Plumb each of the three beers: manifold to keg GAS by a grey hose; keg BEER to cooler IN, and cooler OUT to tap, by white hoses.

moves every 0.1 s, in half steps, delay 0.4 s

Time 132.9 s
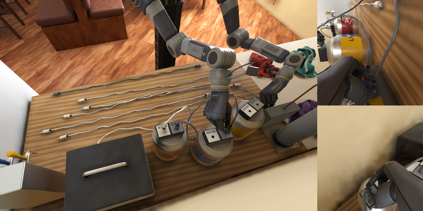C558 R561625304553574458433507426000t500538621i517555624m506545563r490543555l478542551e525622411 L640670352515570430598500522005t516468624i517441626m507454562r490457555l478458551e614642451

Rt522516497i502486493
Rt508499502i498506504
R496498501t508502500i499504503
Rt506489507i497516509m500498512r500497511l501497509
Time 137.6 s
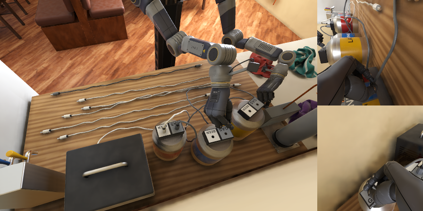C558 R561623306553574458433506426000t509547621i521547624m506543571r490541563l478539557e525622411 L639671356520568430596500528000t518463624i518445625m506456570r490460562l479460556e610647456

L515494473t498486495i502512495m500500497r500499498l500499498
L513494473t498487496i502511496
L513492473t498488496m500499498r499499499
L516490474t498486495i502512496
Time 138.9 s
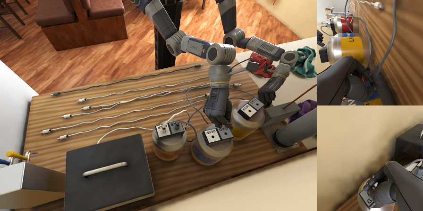C558 R561623306553574458433506426000t509547621i521547624m506543569r490541561l479540555e525621411 L639670355519569430596500527000t519463624i516445624m506455563r490457556l478459551e612645454

R493488503 L509494486497498499500
R484470508501500502500 L503496497t497493497i501506498m500501503r500501502l500500501
R476452520499496513500 L500498500499498498500t496503499i499496500m500501504r500502507l501502505
R465436535499494524500i499501500 L497498503500500500500t497508500i499490501m500500507r500502506
R457436554499492530500 L498496505t496508501i498489501m500500505r500501507l501502506
R451446567499490535500 Lt497508501i499491501
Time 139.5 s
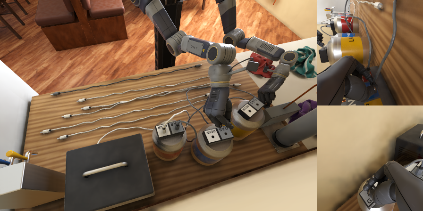C558 R560622306553574458433506426000t510547621i522547624m506543569r490541561l479540555e525621411 L639670355519569430596500527000t519463624i516445624m506455563r490457556l478459551e612645454

R445460580499490537500 L497498503t499503500i500497500m500500502r500500502l500500502
R442474587501490536500 Lm500500502r500500502l500500501
R440490588501488536500 Lt500499500i500501500m500500502r500500501
R437504587503486535500 Lm500500502
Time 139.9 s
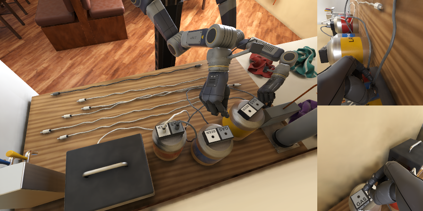C558 R553610313543581459436496424000t510547621i521547624m506543569r490541561l479540555e525621411 L639670355519569430596500526009t516470624i515437625m506456569r490459563l479461557e611646455

R437520585505488535500 Lm500500502
R440534582504488533500
R441546579505488530500 Lm500500501
R441554575507488529500
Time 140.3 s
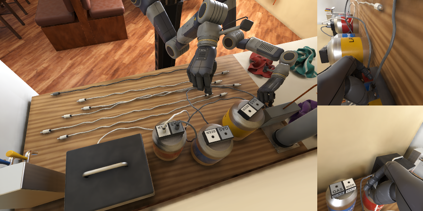C558 R540604331523589461446479419000t509547621i521547624m506543569r490541561l479540555e523628414 L639670355519569430596500527013t515473624i515433625m506456572r490460566l479461559e611647455

R442560572507490529500
R444564569507490529500i501500500
R447566568507488528500
R449568567508488527500
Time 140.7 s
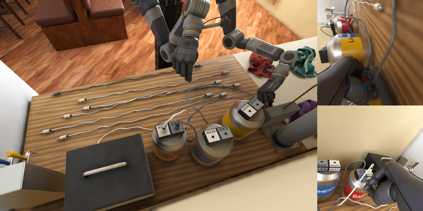C558 R527611349504594465460469414000t509547621i521547624m506543569r490541561l479540555e516640421 L639670355519569430596500527012t515472624i515434625m507456574r490460566l479461559e611647455

R448570565509488529500
R448570565509488529500
R450572565509488529500
R451574562511488528500
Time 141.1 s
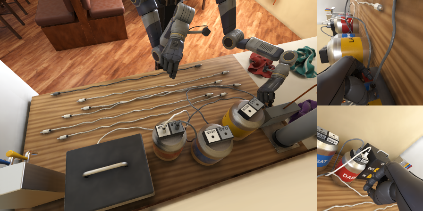C558 R514625364487594469475466409000t510547621i522547624m506543569r490541561l479540555e504653434 L639670355519569430596500527012t515473624i515434625m507456574r490460566l479461559e611646455

R451574562512486530500i499500500
R453574561512486530500
R454574559512486532500
R459572555514484531500
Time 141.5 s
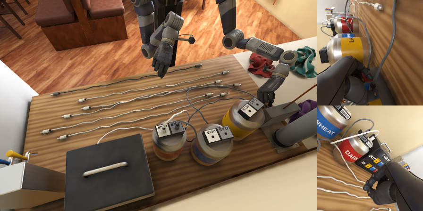C558 R502641379469591472491468406000t510547621i522547624m506543569r490541561l479540555e486662454 L638670355519569430596500527012t515473624i515434625m507456574r490460566l479461559e611646455

R463566549514486531500
R469560542514486529500
R476554533513486527500e456474524
R482546524512488525500
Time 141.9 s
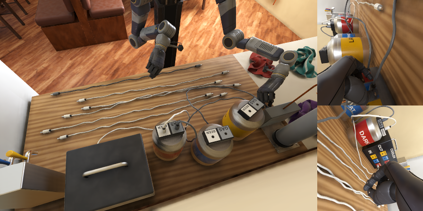C558 R491657392451584476508477403000t510547621i521547624m506543569r490541561l479540555e466660476 L638670355519569430596500527012t515473624i515434625m507456574r490460566l479461559e611646455

R488542518510492520500
R492540512505494513500
R496534506
R499524503501500502500
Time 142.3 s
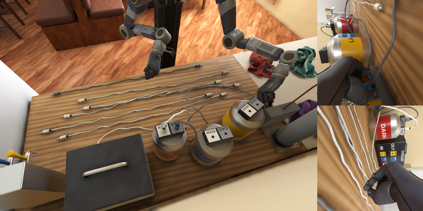C558 R484670401436573477523490403000t510547621i521547624m506543569r490541561l479540555e452652487 L638670355519569430596500527012t515473624i515434625m507456574r490460566l479461559e611646455

R499512503 L499498503
hold
hold
hold
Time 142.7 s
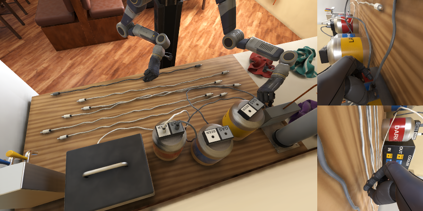C558 R482679403429567477529497404000t510547621i521547624m506543569r490541561l479540555e449650489 L638670355519569430596500527012t515473624i515434625m507456574r490460566l479461559e611646455

R498500501500500500500i501500500
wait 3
Ri500501501
Rt502496501i500503502l500500501
Rt501488502i499511503m500500503r500500502l500500502
Rt501482502i498518503m500500505l500499504
Rt501484501i498521502m500500505r500500502l500499504
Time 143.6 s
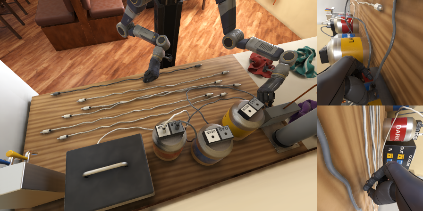C558 R482680403429566477528497404000t510547621i522547624m506543569r490541561l479540555e449650489 L638670355519569430596500527012t515473624i515434625m507456574r490460566l479461559e611646455

Rt502491500i497521500r500500502l500500502
Ri497515496r500500502l500500501
Rt502499501i497506498
Ri499497500r500499501
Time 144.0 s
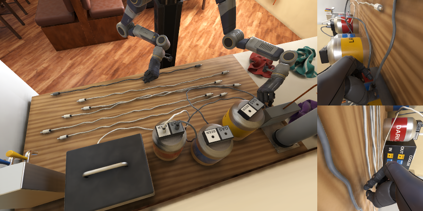C558 R482680403429566477528498404000t510536623i520552626m506543571r490541563l479539557e449650489 L638670355519569430596500527012t515473624i515434625m507456574r490460566l479461559e611646455

Rt502500501i500495501r500499501
R499498503
R499486503i499497500
R501472502502500499500
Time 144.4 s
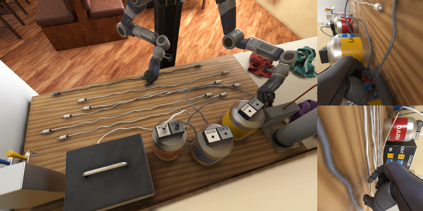C558 R482680403429566477528498404015t512527623i517572624m506543574r490541565l478539560e449650489 L638670355519569430596500527012t515473624i515434625m507456574r490460566l479461559e611646455

R499452503502502499500i499499500
R497434503500504500500t501501500
R499434503500502500500
R500444500
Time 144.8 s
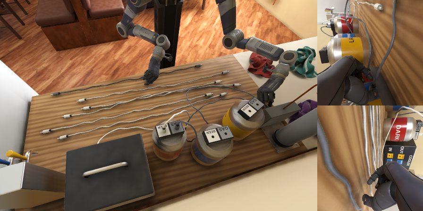C558 R482679403429566477528498404013t514527624i516567626m506543574r490540566l478539560e449650489 L638670355519569430596500527012t515473624i515434625m507456574r490460566l479461559e611646455

R500480500500498500500
R500520500
R498532501500498500500
R499524503
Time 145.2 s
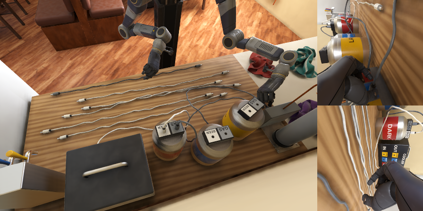C558 R482666404429567479527498404012t515528624i515566626m506543574r490540566l478539560e452652486 L638670355519569430596500527012t515473624i515434625m507456574r490460566l479461559e611646455

R499514503
hold
hold
hold
